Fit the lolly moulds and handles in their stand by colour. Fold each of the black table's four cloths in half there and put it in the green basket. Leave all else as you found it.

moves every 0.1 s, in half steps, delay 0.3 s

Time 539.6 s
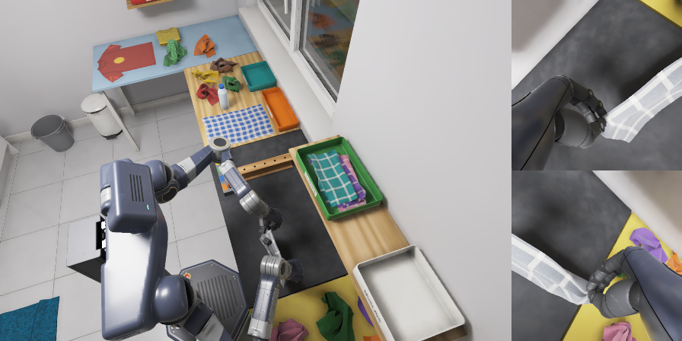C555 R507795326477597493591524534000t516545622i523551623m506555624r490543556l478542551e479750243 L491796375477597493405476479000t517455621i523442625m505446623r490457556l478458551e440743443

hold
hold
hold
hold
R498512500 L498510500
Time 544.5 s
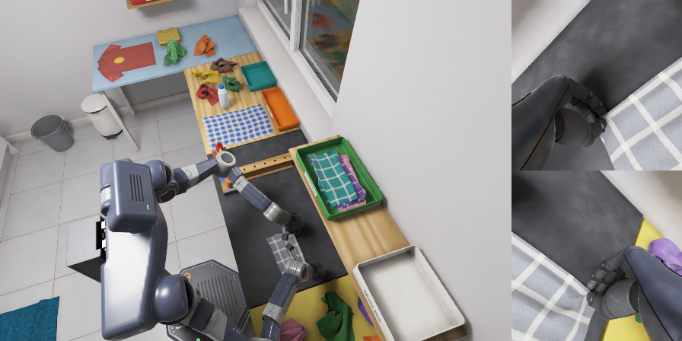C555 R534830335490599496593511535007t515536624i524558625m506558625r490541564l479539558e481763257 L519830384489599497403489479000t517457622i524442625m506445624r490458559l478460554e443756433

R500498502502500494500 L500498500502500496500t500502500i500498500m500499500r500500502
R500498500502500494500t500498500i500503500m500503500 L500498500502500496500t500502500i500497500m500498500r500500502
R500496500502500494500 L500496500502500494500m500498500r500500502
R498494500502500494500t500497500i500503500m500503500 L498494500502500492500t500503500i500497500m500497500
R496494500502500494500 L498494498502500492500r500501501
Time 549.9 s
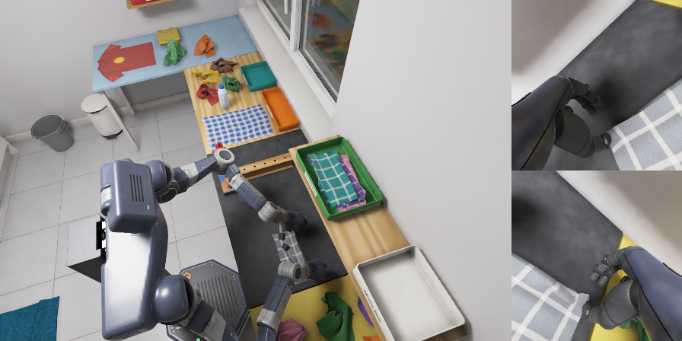C555 R536821335503600501594497535034t515522624i524571626m506571625r490541566l479539560e478762252 L522821384503600500402503479034t515478624i524429625m507428625r490460566l479460559e441755436

R500526500500500502500 L498526500
R498518500 L498518502
R498510500 L498510500
R498504500
Lt501500500
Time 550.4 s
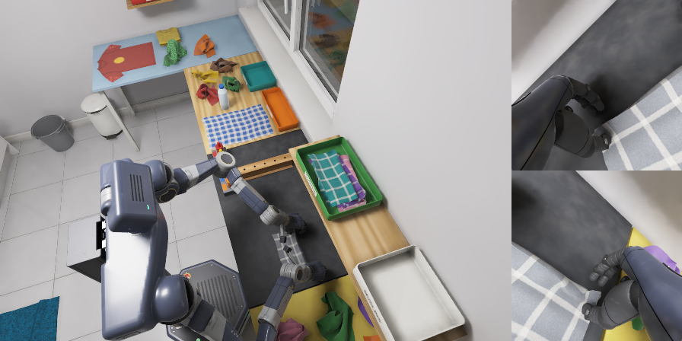C555 R537830335501600500594499535034t515522624i524571626m506571625r490541566l479539560e478765255 L522830384501600500402501479034t515478624i524429625m507428625r490460566l479460559e442757433

hold
Rt501498501
Rt501501501i500498500m500498500 Lm500501500
Rt501504499i500496499m500497499r500500499l500500499 L496506500500500502500t501495499i500503499m500503499
R494504498498500500500t501503500i500496500m500497500r500499500l501500500 Lt500497500i500504500m500504500
R494504498498500502500t501505499 L494504500498500502500t501498500i500502500m500502500
R494502498t501509498i499496499m500497499r500500497l500501498e504496500 L494504500t501492499i500503500m500503499r500500498l500500498
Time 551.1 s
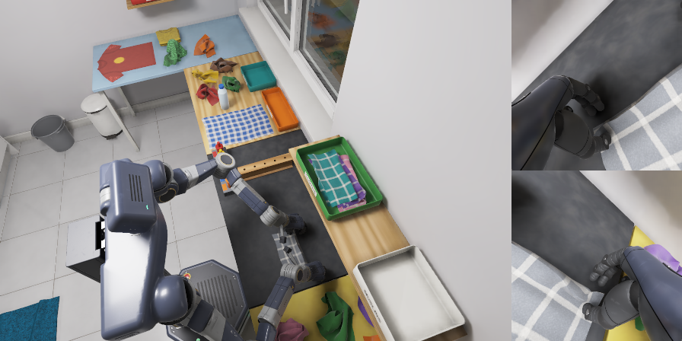C555 R537831335500600500594500535033t514523624i524571626m506571625r490541566l479539560e478766255 L522831384501600500402501479034t515478624i524429625m507428625r490460566l479460559e442758433

R494502498t500503501i500497500m500496500r500501500l499500500e504496500 L494504498t500497501i500504500m500504500r500500501l500501500
R494502498500502502500i500496500m500495500l500500501 L492504498500500502500i500505500m500505500r500500501
R494502498t500501501r500500502 L492504500t501498501i500504500r500500501l500500501
R494502498498500502500i500499500m500499500l501500500 L494506500500500502500t501496500i500505500m500505500
R494504496t501508498i499495499m500496499r500500498l500500498 L492506500t501496500
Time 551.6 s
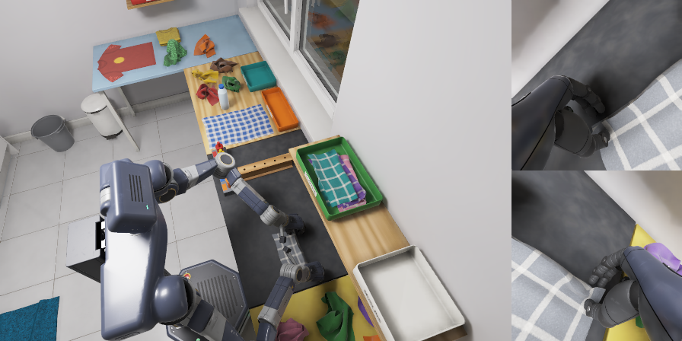C555 R535831335499600500594501535021t515529623i523565625m506566625r490540564l478540558e478765255 L521831383499600499402499479025t514473624i524433625m506433625r490460565l479461558e442758433

R494504498t502514495i499492497m500493497r500500497 L492506500500500502500t501499500i500501500m500501500
R492502498500500502500t502517494i499491497m500491496l501500497 L492506500t501492498i499503499m500503499r500500498l500500499
R494502498i499493498r500500497 L494506500500498502500t500497500i500504500m500505500r499500500l501500500
R496500498498500502500r500500497l501501497 L494506498t500498501m500505500
R494498498m499496499 L492504498500500502500t500503501i501504500r500500501l500500501
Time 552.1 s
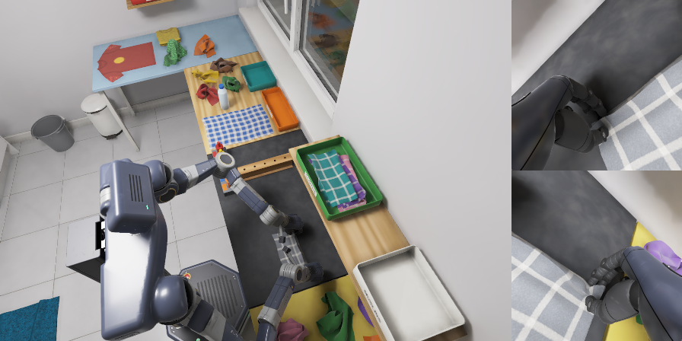C555 R534831334497600499594503534003t516540621i523557624m506559623r490540564l478539558e478765255 L519831383497600499402497479013t515467624i524439625m507439625r490460566l479461559e442758433

R494500498t501509497r500500497l500500498 L490506498i500505500m500500499
R494500498500500502500i499494498m499495499l500500498 L490506498498500502500i500505500
Rt501510497i499493498r500501497l500500498 Li500505500
Rr500501497l500501498 Li500507499
Rt501511496m500495498l500501498 Li499508498
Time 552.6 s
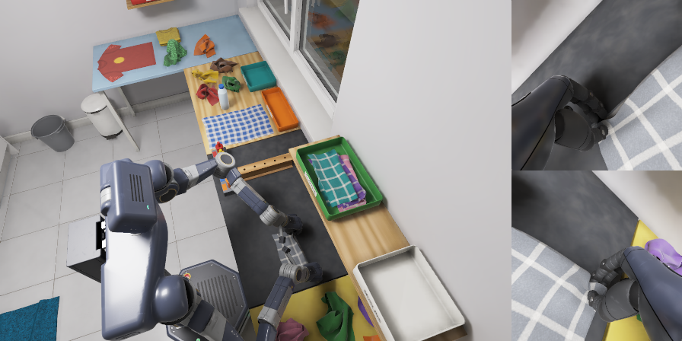C555 R533831334496600498594504534000t516542621i523557624m506557623r490540561l479540555e478765255 L519831383496600499402496479008t515465624i524444625m507441626r490460566l478461560e442758433

Ri499492498m500494498r500501498 Lt500496499i498505498m500501500
Rl500501499 Lt501489497i497507497m499504498r500500498l501500498
Rr499501499 Lt502482494i497509496m499508497r500500497
Rt501512495i499491497m500494497r499501499 Lt503481493i498510496m499509496l501500497
Rt501513495 Lr500500497
